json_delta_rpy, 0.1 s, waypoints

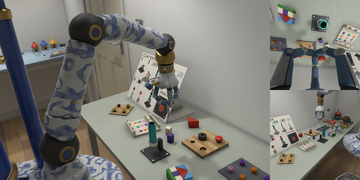R 428 272 1015, 0 0 -100, -5 100 0, 4, tips 0 -10 132, 8 5 132, -9 5 132. Base. Camera 271 -634 1494, 3 92 -40, 99 -8 -9

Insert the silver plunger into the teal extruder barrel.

{"arm": {"position": {"x": -56.7, "y": -9.3, "z": 28.0}, "rotation": {"roll": 0.1, "pitch": 0.1, "yaw": 15.4}, "grip": 0.09, "thumb": {"thumb_x": 0.0, "thumb_y": 18.5, "thumb_z": -16.1}, "index": {"index_x": -24.3, "index_y": -14.6, "index_z": -27.2}, "middle": {"middle_x": 24.3, "middle_y": -14.5, "middle_z": -26.3}}, "base": {"forward": -0.1, "left": 0.2, "turn_left": 0.0}}
